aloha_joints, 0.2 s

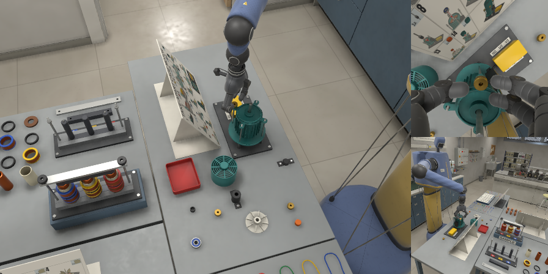R joints 102 53 -125 109 -66 -1 -81, 678 -390 194, -3 -1 -100, -71 -70 3, 31, tips 0 -27 159, 15 26 160, -15 26 160. Torso joints 887. Base. Camera 1033 484 1357, -15 -54 -83, -96 27 0
[1.773, 0.927, -2.174, 1.900, -1.145, -0.016, -1.419, 0.20, 0.000, -0.027, 0.159, 0.015, 0.026, 0.160, -0.015, 0.026, 0.160, 0.887, 0.000, 0.000, 0.000]

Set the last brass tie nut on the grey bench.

[1.743, 0.921, -2.175, 1.888, -1.127, -0.039, -1.424, 0.21, 0.000, -0.027, 0.159, 0.015, 0.027, 0.160, -0.015, 0.026, 0.160, 0.888, 0.000, 0.000, 0.000]
